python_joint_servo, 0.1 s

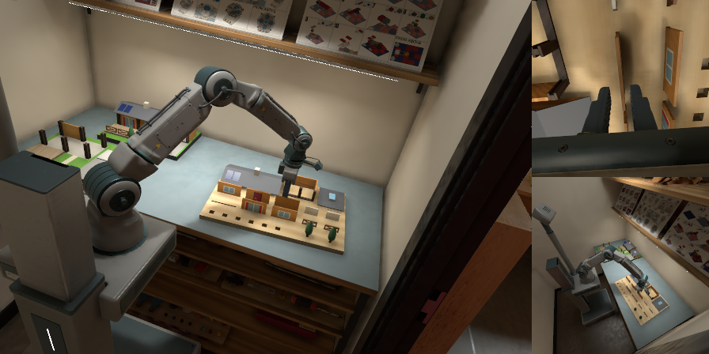R joints 30 46 -17 84 16 54 -147, 507 -385 90, 0 1 -100, -100 -9 0, 21. Torso joints 546. Base. Camera -572 -521 854, 82 17 -55, 29 -94 15
arm.servo_j([0.526, 0.797, -0.297, 1.460, 0.276, 0.936, -2.568])
arm.gripper.move(0.021)
torso.move(0.546)
base.move(0.000, 0.000, 0.000)

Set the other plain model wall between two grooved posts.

arm.servo_j([0.541, 0.814, -0.293, 1.438, 0.277, 0.936, -2.576])
